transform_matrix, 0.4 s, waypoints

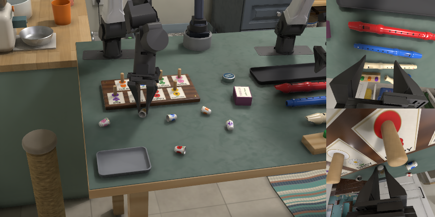R 420 -220 15, 58 -11 -81, 20 98 1, 18. L 396 295 112, -2 -4 -100, 1 100 -4, 75. Camera 1392 -286 678, -82 10 -56, 10 99 3
right matrix: -0.792 0.201 0.577 0.420 0.170 0.980 -0.109 -0.220 -0.587 0.012 -0.810 0.015; gripper: 0.018
left matrix: -1.000 0.013 -0.023 0.396 0.014 0.999 -0.043 0.295 0.023 -0.044 -0.999 0.112; gripper: 0.075

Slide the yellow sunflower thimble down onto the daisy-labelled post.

right matrix: -0.876 0.412 0.250 0.379 0.415 0.909 -0.044 -0.223 -0.245 0.065 -0.967 0.066; gripper: 0.017
